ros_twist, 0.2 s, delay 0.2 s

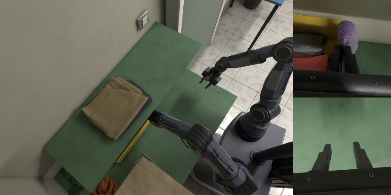R 409 -299 903, 25 21 -95, 93 -31 17, 40. L 744 59 937, 89 -8 -44, -9 -100 0, 9. Base. Camera 374 346 2070, 26 -31 -91, -88 -47 -10

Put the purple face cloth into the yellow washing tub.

right_twist: {linear: {x: 0.001, y: 0.002, z: 0.000}, angular: {x: 0.00, y: 0.00, z: 0.00}}
right_gripper: {position: 0.040}
left_twist: {linear: {x: 0.010, y: 0.075, z: -0.040}, angular: {x: 0.05, y: 0.19, z: 0.00}}
left_gripper: {position: 0.005}
cmd_vel: {linear: {x: 0.000, y: 0.000}, angular: {z: 0.00}}
